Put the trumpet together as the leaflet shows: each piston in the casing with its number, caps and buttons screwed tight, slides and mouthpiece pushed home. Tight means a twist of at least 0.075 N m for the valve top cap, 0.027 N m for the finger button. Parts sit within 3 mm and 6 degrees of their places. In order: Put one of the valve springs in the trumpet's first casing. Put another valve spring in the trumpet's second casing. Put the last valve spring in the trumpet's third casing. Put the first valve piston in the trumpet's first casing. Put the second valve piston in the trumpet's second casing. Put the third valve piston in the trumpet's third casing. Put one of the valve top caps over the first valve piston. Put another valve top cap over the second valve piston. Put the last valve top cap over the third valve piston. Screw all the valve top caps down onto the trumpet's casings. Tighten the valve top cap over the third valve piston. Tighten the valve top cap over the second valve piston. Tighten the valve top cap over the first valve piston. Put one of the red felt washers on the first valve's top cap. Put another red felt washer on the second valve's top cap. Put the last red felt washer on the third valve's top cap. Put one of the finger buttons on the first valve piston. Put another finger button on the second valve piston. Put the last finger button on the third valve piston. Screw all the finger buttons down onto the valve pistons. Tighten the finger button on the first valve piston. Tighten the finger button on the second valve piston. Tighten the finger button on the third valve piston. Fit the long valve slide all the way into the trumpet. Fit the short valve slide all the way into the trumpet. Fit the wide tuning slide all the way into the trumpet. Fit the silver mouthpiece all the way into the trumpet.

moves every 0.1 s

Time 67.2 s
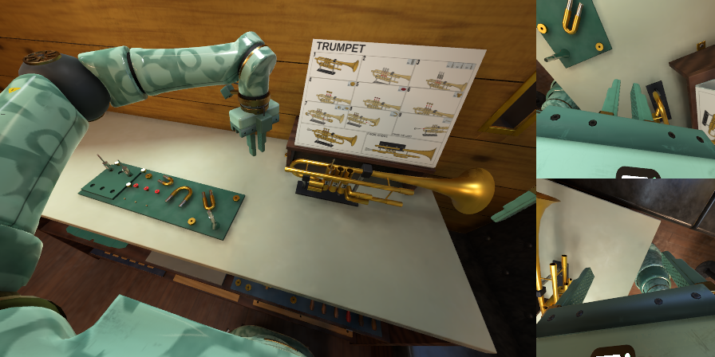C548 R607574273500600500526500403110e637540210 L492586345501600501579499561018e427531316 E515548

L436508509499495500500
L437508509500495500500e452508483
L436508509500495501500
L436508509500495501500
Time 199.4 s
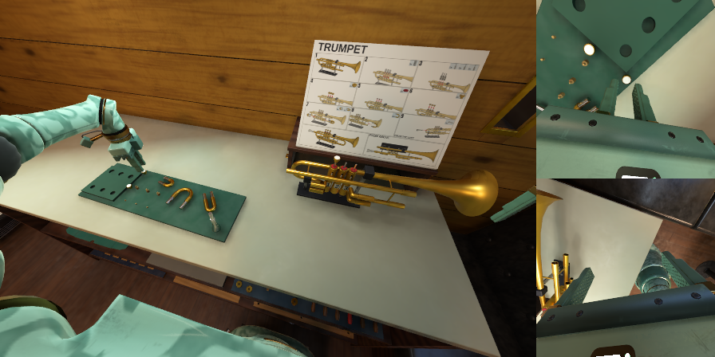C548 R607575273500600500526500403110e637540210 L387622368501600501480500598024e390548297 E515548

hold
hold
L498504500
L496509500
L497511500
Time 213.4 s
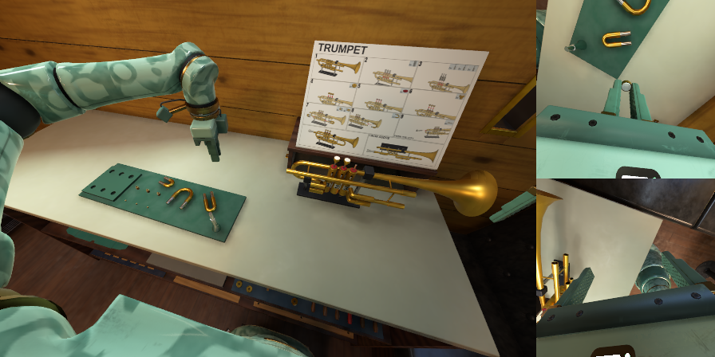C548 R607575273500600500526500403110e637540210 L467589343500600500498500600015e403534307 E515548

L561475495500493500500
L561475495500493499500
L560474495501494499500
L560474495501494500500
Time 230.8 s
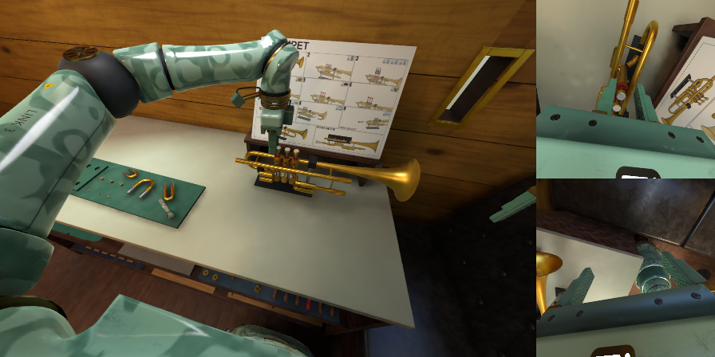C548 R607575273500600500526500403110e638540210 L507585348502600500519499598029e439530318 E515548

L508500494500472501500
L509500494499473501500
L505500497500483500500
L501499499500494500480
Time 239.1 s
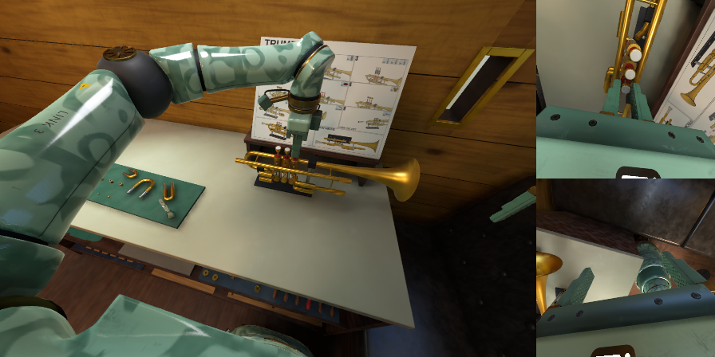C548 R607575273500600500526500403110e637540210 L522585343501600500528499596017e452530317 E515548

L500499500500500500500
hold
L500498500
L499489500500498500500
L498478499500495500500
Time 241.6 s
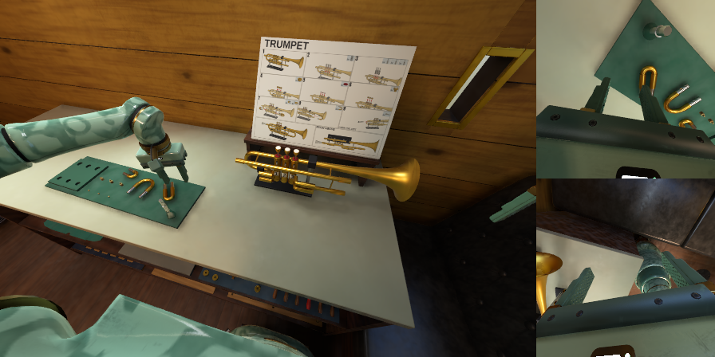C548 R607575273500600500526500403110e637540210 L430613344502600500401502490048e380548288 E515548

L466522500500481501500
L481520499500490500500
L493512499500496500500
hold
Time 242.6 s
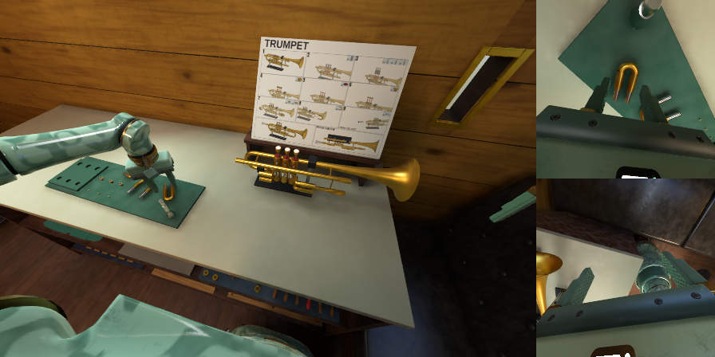C548 R607575273500600500526500403110e637540210 L418623344501600500406501466048e378549284 E515548

hold
hold
L499506499500499500500
L499512499
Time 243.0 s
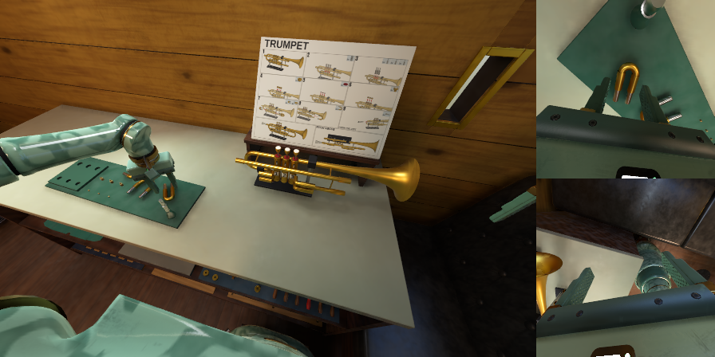C548 R607575273500600500526500403110e637540210 L418624344501600500406501466048e378550285 E515548

L499513499500499500500
L499510500501499500500
L500509500
L500507500
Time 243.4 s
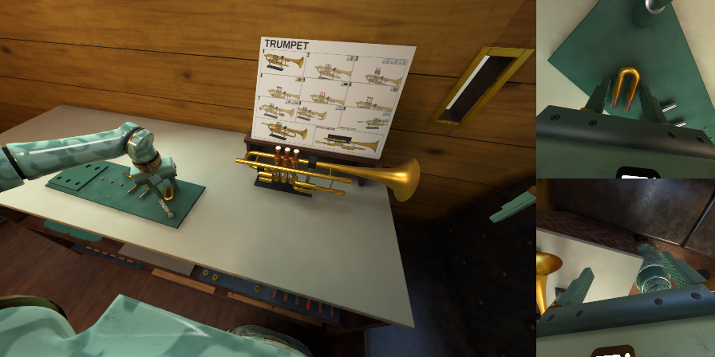C548 R607575273500600500526500403110e637540210 L418629344501600501407502464048e379551285 E515548

L500504499
L500502499500500500481
L500500500
hold
hold
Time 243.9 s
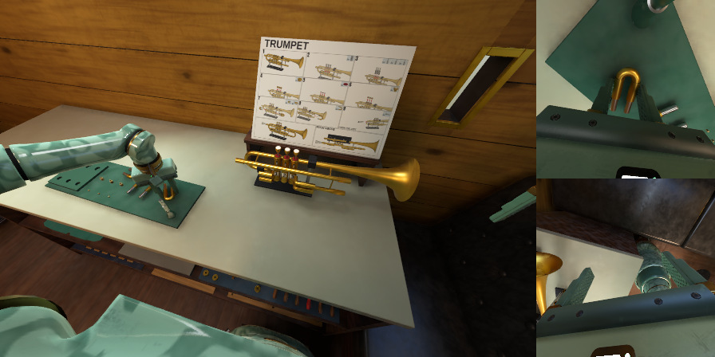C548 R607575273500600500526500403110e637540210 L418630344501600501407502464037e379552285 E515548

L500498500
L500488499
L502477498500500499500
L515473494500500491500
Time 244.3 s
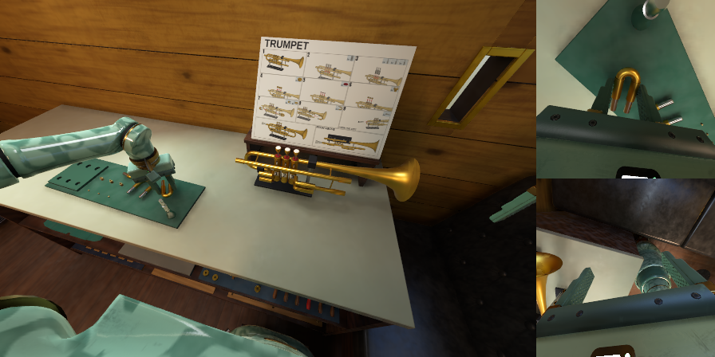C548 R607575273500600500526500403110e637540210 L419624343504600501407504464037e378550284 E515548

L530474489501500482500
L545478482502500473500
L557482477502500467500
L562484476502499465500
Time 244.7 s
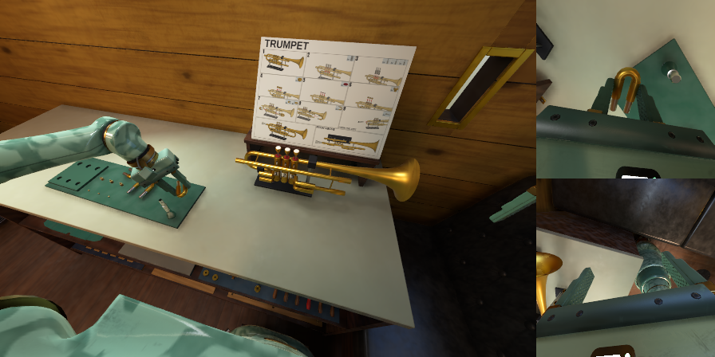C548 R607575273500600500526500403110e638540210 L439615335542591503416541465037e374548277 E515548

L563484477501497466500
L563485478501495468500
L562487479501494470500
L562488480500493472500
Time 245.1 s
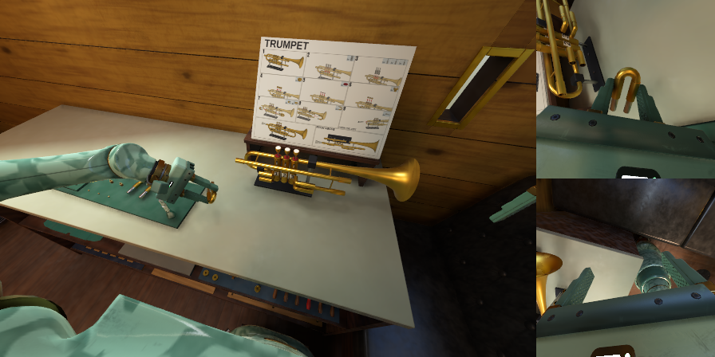C548 R607575273500600500526500403110e637540210 L463610327574567507440570461037e372549274 E515548

L562490482500492474500
L562492483499491476500e512524514
L561494484499490479500
L561495485499489481500
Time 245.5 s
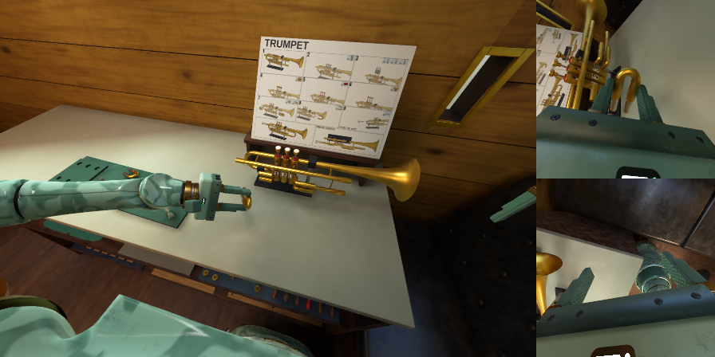C548 R607575273500600500526500403110e637540210 L489606319591538517473585455037e377559280 E515548

L561495486499489482500
L560496487500489485500e539534528
L559498488500489488500e546537526
L560501489501488492500
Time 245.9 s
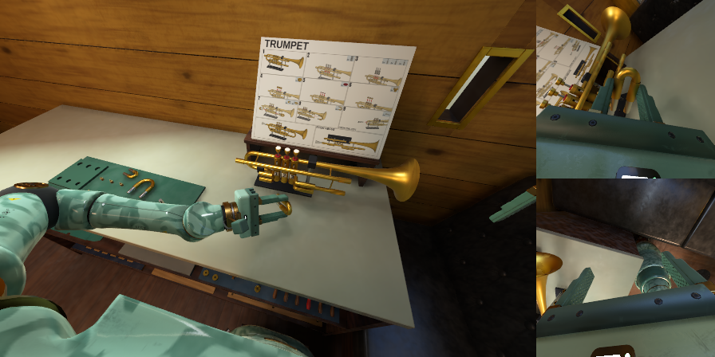C548 R607575273500600500526500403110e637540210 L518604313593515533503587452037e393573292 E515548

L560502492503487495500
L559503496505484500500
L556503500506481504500e574537505
L550503505509478507500e575533496
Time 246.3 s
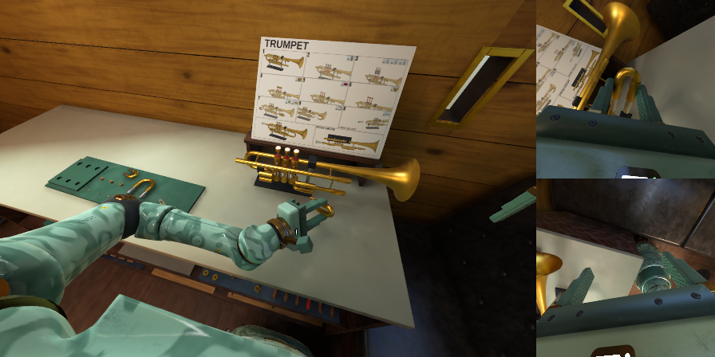C548 R607575273500600500526500403110e637540210 L542605313582512556513591461037e422590297 E515548

L540502510511476509500
L527501512513473510500
L515500512514471511500
L505499511515470512500
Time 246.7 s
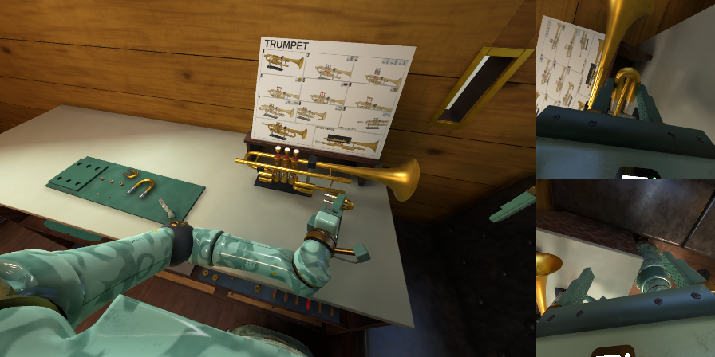C548 R607575273500600500526500403110e637540210 L552606319551509585510598484037e450602288 E515548

L498498510515472512500
L495499510511479509500e531505482
L495502512507487505500
L496504516504494502500
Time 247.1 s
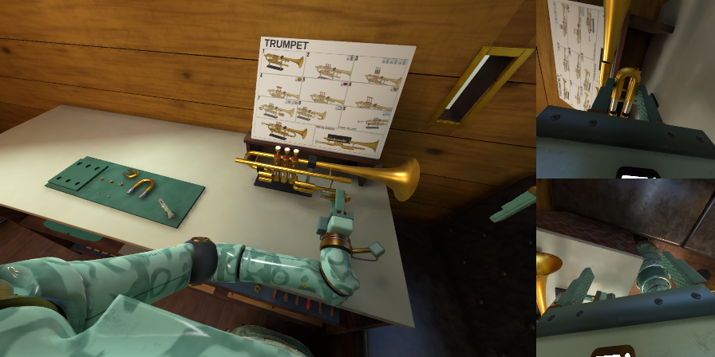C548 R607575273500600500526500403110e637540210 L551606324526500597501600500037e463605279 E515548

L497505516501498501500
L498503510
L499501503
hold
hold
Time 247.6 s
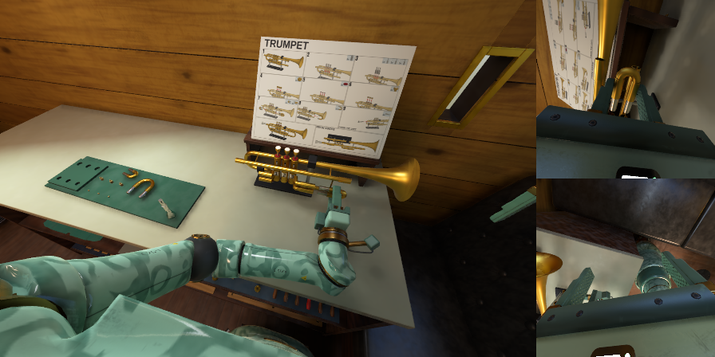C548 R607575273500600500526500403110e637540210 L550608328525500597500600500037e463604281 E515548

hold
hold
L496498500
L494497501499500500500
L495498501
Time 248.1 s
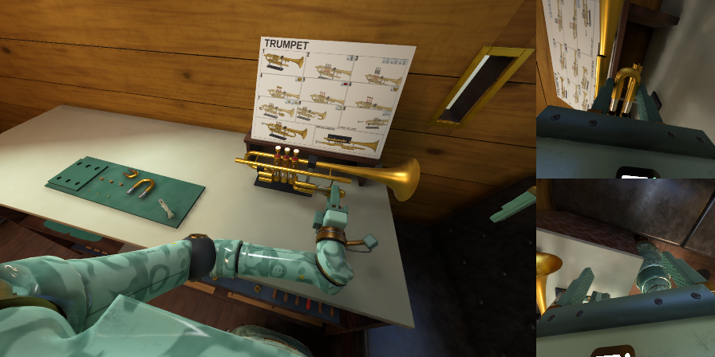C548 R607575273500600500526500403110e637540210 L549607328526501597500600499037e462604281 E515548

hold
hold
hold
L498499500
L497499500
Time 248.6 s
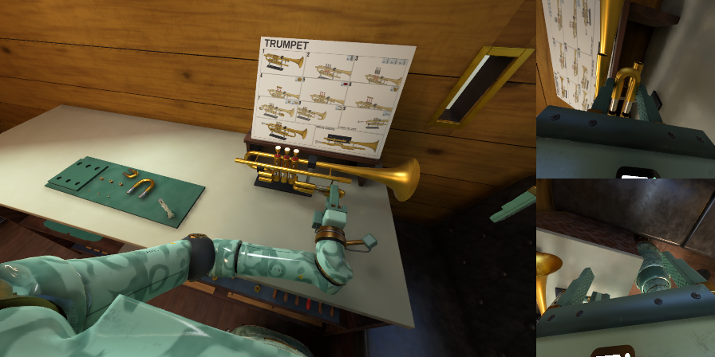C548 R607575273500600500526500403110e637540210 L548607328525501597500600499037e461604281 E515548

L496499500
L496499501
L496499501
L496499501
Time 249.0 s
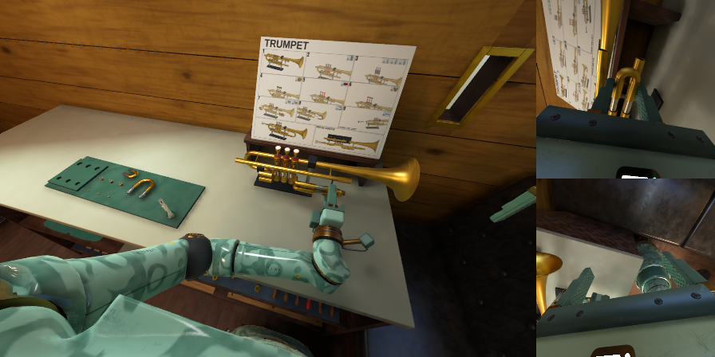C548 R607575273500600500526500403110e637540210 L547607328526501597500600499037e460605281 E515548

L497500501501500500500
hold
hold
L500499500
L499499500
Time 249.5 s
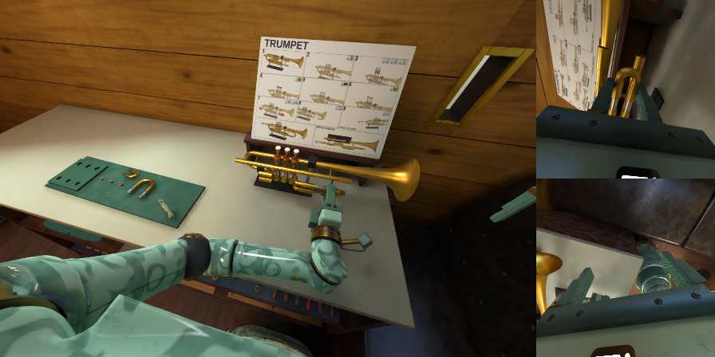C548 R607575273500600500526500403110e637540210 L546607328525501597500600499037e459605282 E515548

L494499501
L489499503
L488499503
L489500503
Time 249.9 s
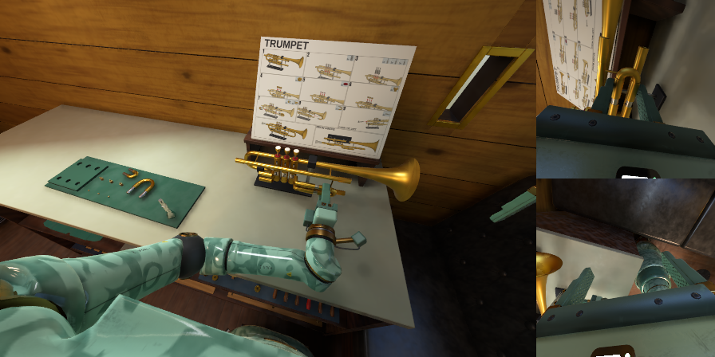C548 R607575273500600500526500403110e637540210 L543607329526501597500600499037e455605282 E515548

L491500502
L492500502
hold
hold
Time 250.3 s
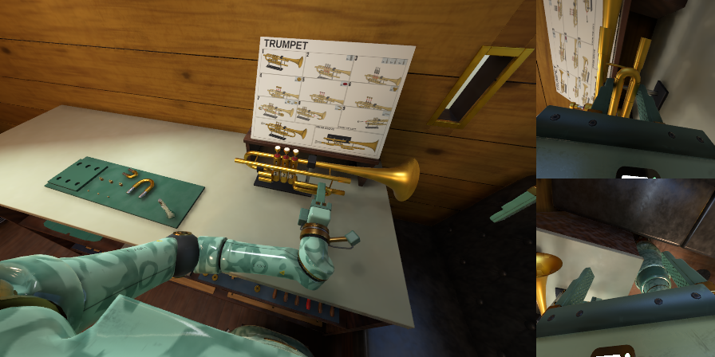C548 R607575273500600500526500403110e637540210 L540607330526501596501600499037e452605283 E515548

hold
hold
L498499500500499500517
hold
hold
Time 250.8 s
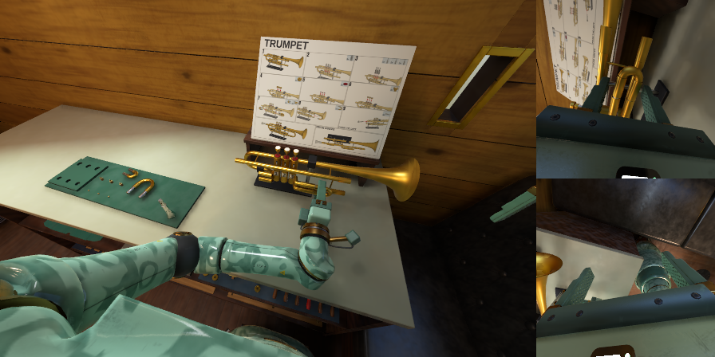C548 R607575273500600500526500403110e637540210 L540607330526501597501600499054e452605283 E515548

hold
L500500498
L497500491e498501498
L493500484500502500500e490502498
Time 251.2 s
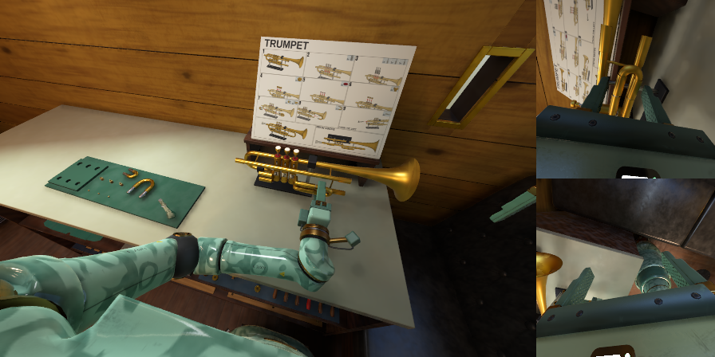C548 R607575273500600500526500403110e637540210 L539607328526501597501600499054e452606282 E515548

L482500485500511500500e464496510
L470500491499522499500e435482526
L457501498497529500500e414461535
L448502502495531503494e407442533
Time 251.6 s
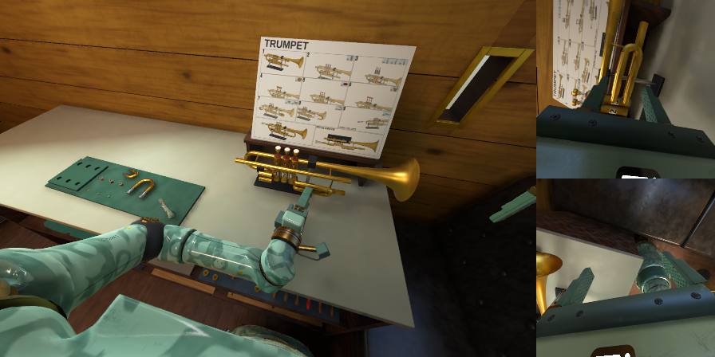C548 R607575273500600500526500403110e637540210 L528607324551502586500600497054e428598291 E515548

L443505505491529506500e410429521
L442507509487524508500e422428505
L442507513485520510500e434432492
L441508517485516512500e446440483
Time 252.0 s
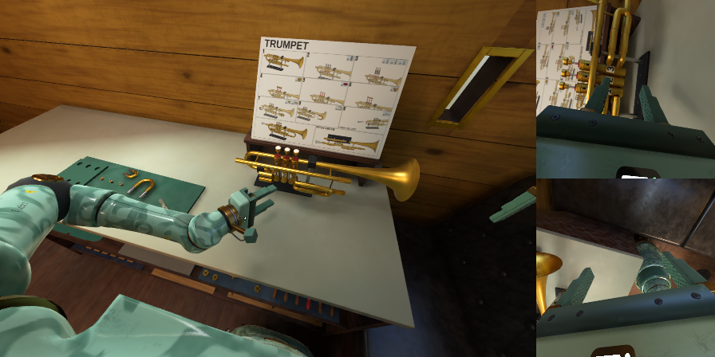C548 R607575273500600500526500403110e637540210 L503610328577522559486598483048e394569295 E515548

L442507520485512511500e459451478
L441507523484510511500
L442506525485508511500
L441504526486505511500
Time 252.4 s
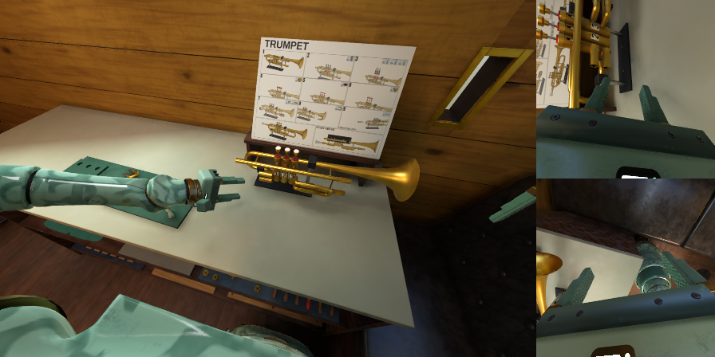C548 R607575273500600500526500403110e637540210 L482614336580543542469589468048e380552286 E515548

L440503526487503511500
L440503524487501511500
L439503523488498512500
L437503522488496514500e496493494
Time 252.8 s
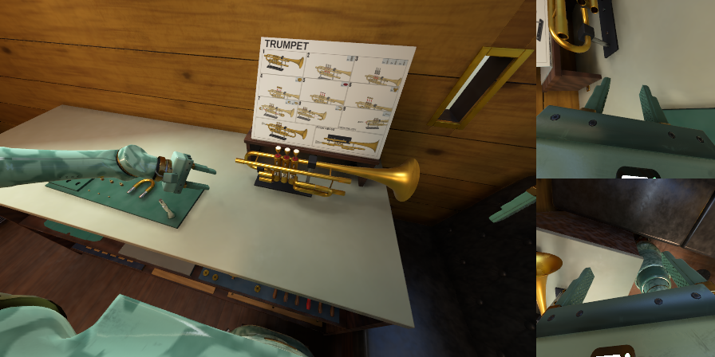C548 R607575273500600500526500403110e637540210 L456615347573562529454576454048e376543282 E515548

L436503520489495516500e497497495
L435502519489493519500e499496499
L434501518490490520500e501493502
L432500517490489522500e503493505
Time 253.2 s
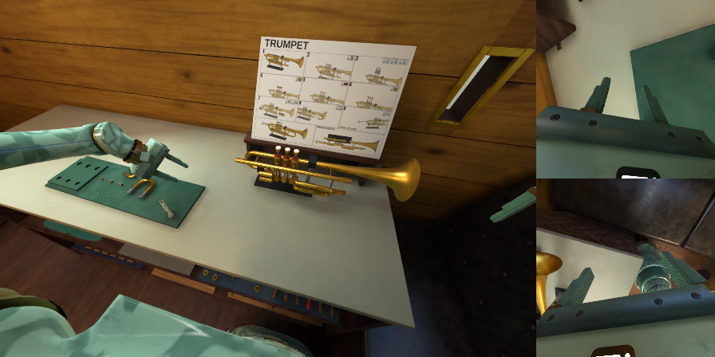C548 R607575273500600500526500403110e637540210 L426616356549584523442551437048e375541280 E515548

L431498516491488524500e505494508
L431497514491487525500
L430495513492485527500
L431495511493485528500
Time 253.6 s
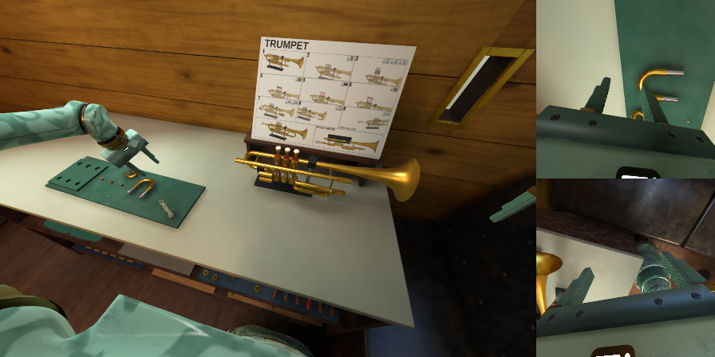C548 R607575273500600500526500403110e637540210 L400616362519597518442526423048e378538284 E515548

L442500509494487525500
L457507506496490520500e512505516
L475515503498494512500e508511510
L490519501499498505500
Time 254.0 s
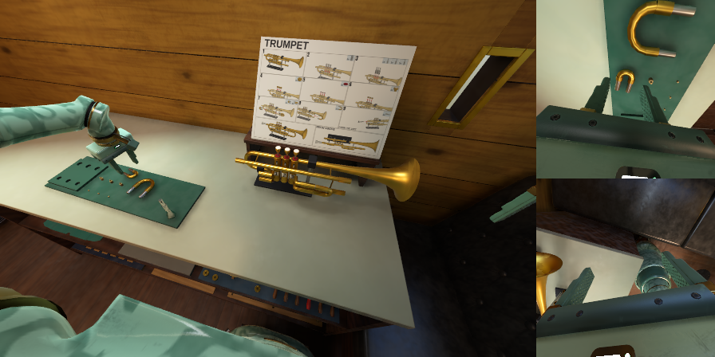C548 R607575273500600500526500403110e637540210 L378619365484598511452502412048e382540290 E515548

L497513501
hold
hold
L500499499
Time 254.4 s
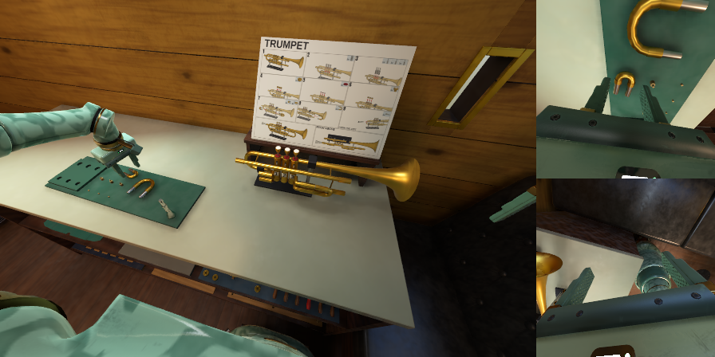C548 R607575273500600500526500403110e637540210 L377623365483598510452501412048e383541292 E515548

hold
L500500500
L500505501500499500500
L499511501
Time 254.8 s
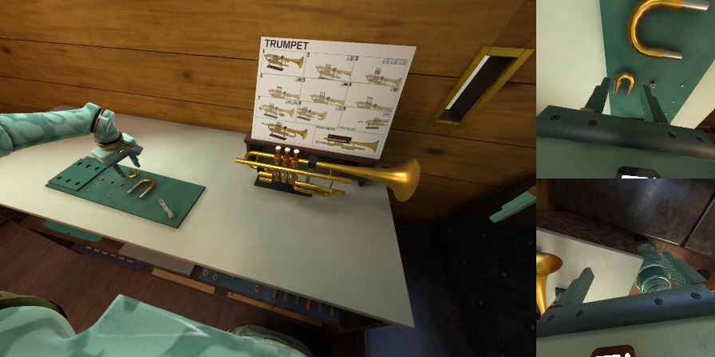C548 R607575273500600500526500403110e637540210 L377624365483598510452501412048e384542292 E515548

L498512501500499500500
L499510501
L500508500
L500507500
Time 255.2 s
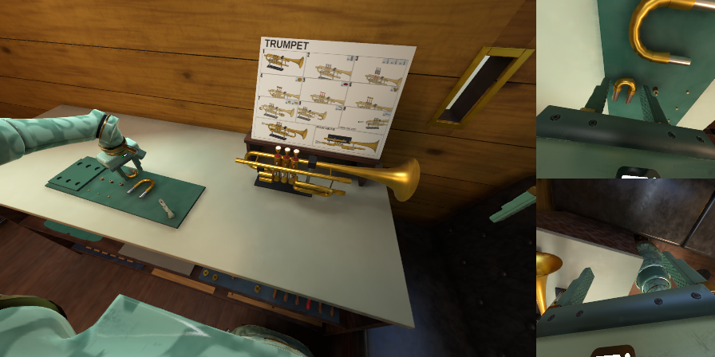C548 R607575273500600500526500403110e637540210 L377629366483598510453501412048e385544294 E515548

L500504500
L500501500501500500481
hold
hold
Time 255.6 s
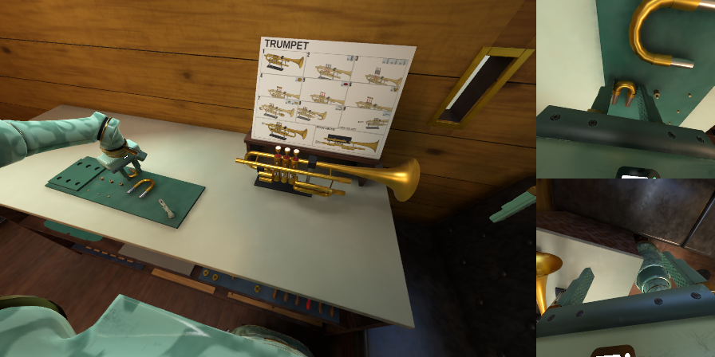C548 R607575273500600500526500403110e637540210 L377630366483598511453501412037e385545294 E515548

hold
L500498499
L500488499
L501478499500501499490
